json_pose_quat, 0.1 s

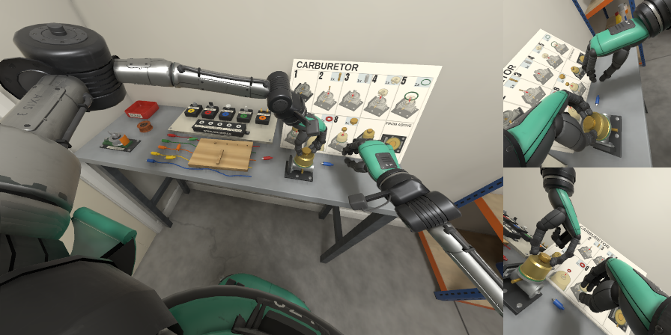R 523 -96 105, 61 27 -75, 68 32 66, 8, tips 15 35 124, 21 58 125, 4 58 125, -12 59 122, -28 61 110. L 509 20 106, 1 -1 -100, -69 72 -1, 29, tips 15 -25 124, 24 -69 125, 6 -69 126, -10 -40 61, -22 -39 55. Base. Head 21 45. Camera 114 30 466, 59 26 -77, 36 -93 -3
{"right": {"position": [0.523, -0.096, 0.105], "rotation": [0.195, 0.502, 0.788, 0.297], "gripper": 0.008, "thumb": [0.015, 0.035, 0.124], "index": [0.021, 0.058, 0.125], "middle": [0.004, 0.058, 0.125], "ring": [-0.012, 0.059, 0.122], "little": [-0.028, 0.061, 0.110]}, "left": {"position": [0.509, 0.020, 0.106], "rotation": [0.004, -0.374, 0.928, -0.005], "gripper": 0.029, "thumb": [0.015, -0.025, 0.124], "index": [0.024, -0.069, 0.125], "middle": [0.006, -0.069, 0.126], "ring": [-0.010, -0.040, 0.061], "little": [-0.022, -0.039, 0.055]}, "base": [0.000, 0.000, 0.000], "head": [0.375, 0.790]}

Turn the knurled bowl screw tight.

{"right": {"position": [0.523, -0.096, 0.106], "rotation": [0.194, 0.503, 0.788, 0.297], "thumb": [0.015, 0.036, 0.125]}, "left": {"position": [0.509, 0.019, 0.106], "rotation": [0.005, -0.529, 0.849, -0.004], "index": [0.023, -0.069, 0.125], "ring": [-0.010, -0.040, 0.063], "little": [-0.022, -0.040, 0.058]}}
